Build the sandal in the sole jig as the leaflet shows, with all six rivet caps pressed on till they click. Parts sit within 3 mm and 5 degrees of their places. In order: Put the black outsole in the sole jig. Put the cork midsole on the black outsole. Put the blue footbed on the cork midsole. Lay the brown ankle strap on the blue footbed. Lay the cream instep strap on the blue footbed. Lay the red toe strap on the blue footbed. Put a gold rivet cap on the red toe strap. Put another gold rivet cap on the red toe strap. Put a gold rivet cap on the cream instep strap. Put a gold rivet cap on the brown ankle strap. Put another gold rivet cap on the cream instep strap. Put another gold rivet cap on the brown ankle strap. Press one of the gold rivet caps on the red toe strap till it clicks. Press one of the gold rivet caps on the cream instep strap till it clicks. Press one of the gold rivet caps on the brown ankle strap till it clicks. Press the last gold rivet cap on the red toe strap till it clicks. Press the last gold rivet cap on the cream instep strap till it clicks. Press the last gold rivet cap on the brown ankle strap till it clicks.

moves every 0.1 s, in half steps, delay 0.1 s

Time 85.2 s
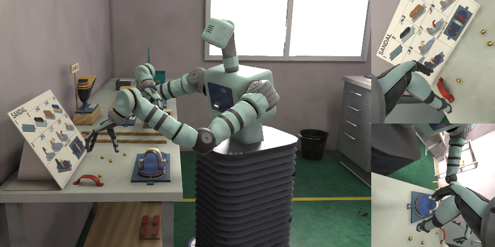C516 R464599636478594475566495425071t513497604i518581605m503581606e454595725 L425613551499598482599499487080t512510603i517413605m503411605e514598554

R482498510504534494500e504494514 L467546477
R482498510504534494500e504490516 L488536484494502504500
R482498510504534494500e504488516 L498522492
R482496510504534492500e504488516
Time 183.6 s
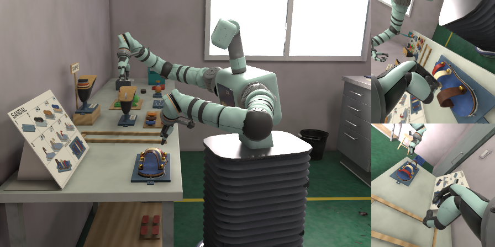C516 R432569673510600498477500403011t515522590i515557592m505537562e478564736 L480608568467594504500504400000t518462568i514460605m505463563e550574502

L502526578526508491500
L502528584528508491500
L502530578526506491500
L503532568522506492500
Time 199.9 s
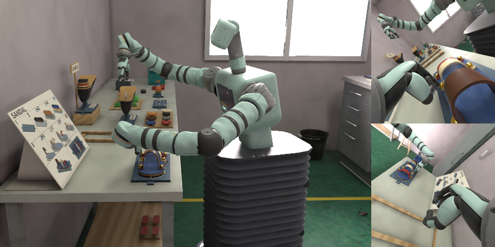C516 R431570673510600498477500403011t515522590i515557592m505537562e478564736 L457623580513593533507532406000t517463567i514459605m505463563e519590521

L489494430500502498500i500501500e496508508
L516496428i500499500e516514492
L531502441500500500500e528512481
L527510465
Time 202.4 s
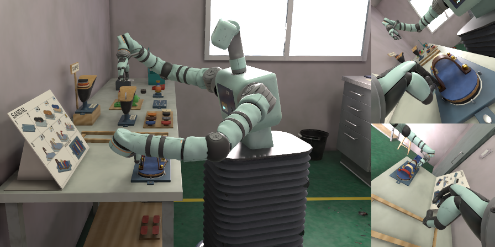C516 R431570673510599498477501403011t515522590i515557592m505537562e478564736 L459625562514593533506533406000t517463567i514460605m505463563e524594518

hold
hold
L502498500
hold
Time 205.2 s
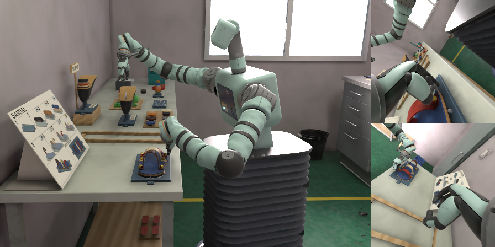C516 R432570673510600498477500403011t515522590i515557592m505537562e478564736 L484632604483595525496525403000t517463567i514460604m505463563e536608518

hold
L498500498498500502500
L494502496
L494502496
L494500496
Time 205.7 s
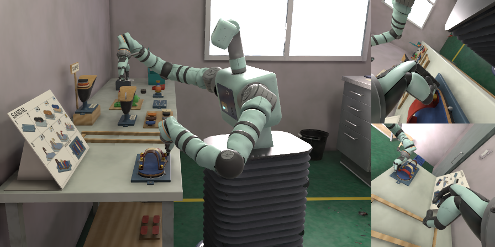C516 R432570673510600498477500403011t515522590i515557592m505537562e478564736 L482632603482595524496524403000t517463567i514460604m505463563e536608518

L496498498
L496498498
Lt500501501
hold
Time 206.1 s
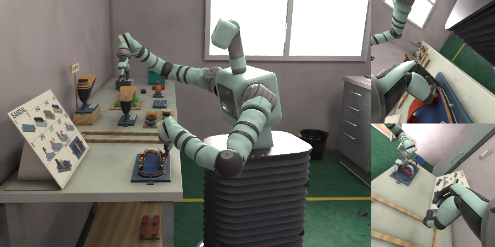C516 R432570673510600498477500403011t515522590i515557592m505537562e478564736 L481632603482595524496524403000t518462567i514460605m505463563e535608518

hold
hold
L508498502
L514496504t500502501
L512488504t500501500
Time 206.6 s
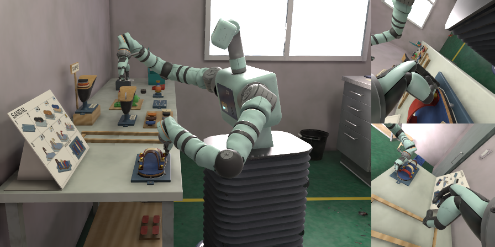C516 R431570673510599498477500403011t515522590i515557592m505537562e478564736 L482632603482595524496524403000t518463568i514460605m505463563e536608518

L508480502
L504484500t500499500
hold
hold
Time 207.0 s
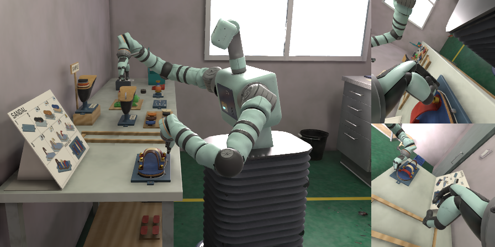C516 R432570673510600498477500403011t515522590i515557592m505537562e478564736 L483630604482595524496524403000t518463568i514460604m505463563e535607518

hold
hold
L504478500
L504458500
L504446496
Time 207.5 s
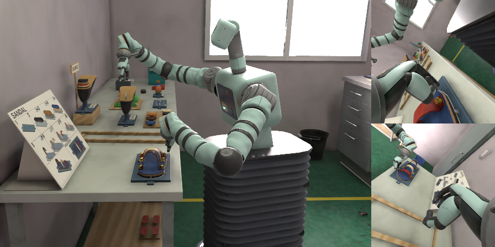C516 R432570673510600498477500403011t515522590i515557592m505537562e478564736 L483626604482595524496524403000t518463568i514460604m505463563e534604517

L508442488
L517444470
L527446451
L537454435
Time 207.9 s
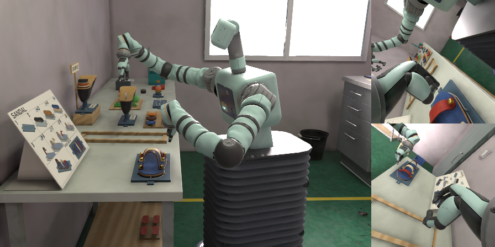C516 R431570673510599498477500403011t515522590i515557592m505537562e478564736 L487614597482595524496524403000t518463568i514460604m505463563e537595511

L540460423
L542462419
L544464419
L542466423
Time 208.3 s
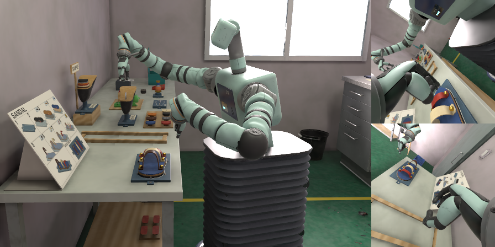C516 R432570673510599498477500403011t515522590i515557592m505537562e478564736 L495605580482595524496524403000t518463568i514460604m505463563e555584502

L538468429
L529474445500502500500
L519482462
L512490480
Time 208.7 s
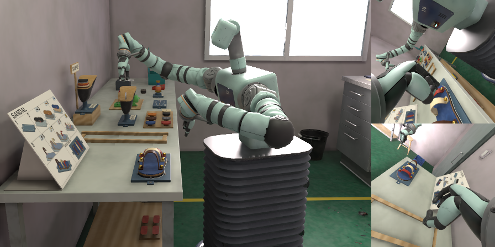C516 R432570673510600498477500403011t515522590i515557592m505537562e478564736 L502600567481595525495524403000t518463568i514460604m505463563e568576500

hold
hold
hold
hold
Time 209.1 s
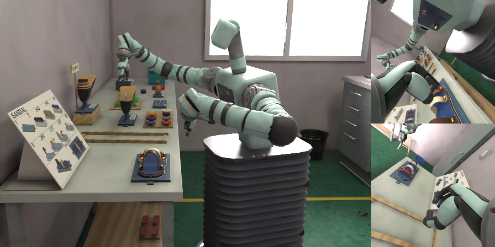C516 R432570673510600498477500403011t515522590i515557592m505537562e478564736 L502600567482595525495524403000t518463568i514460604m505463563e569575500

hold
hold
hold
hold
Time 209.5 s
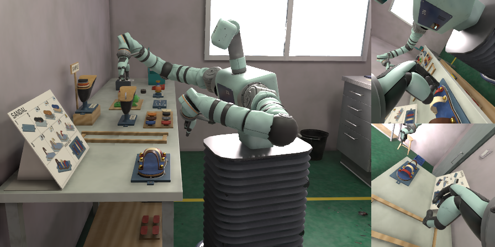C516 R432570673510600498477500403011t515522590i515557592m505537562e478564736 L502600567482595525495524403000t518463568i514460604m505463563e569575500

hold
hold
hold
hold
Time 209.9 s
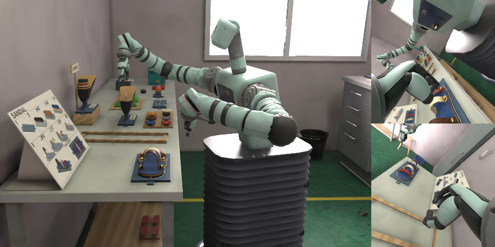C516 R432570673510600498477500403011t515522590i515557592m505537562e478564736 L502600567482595525495524403000t518463568i514460604m505463563e569575500

done
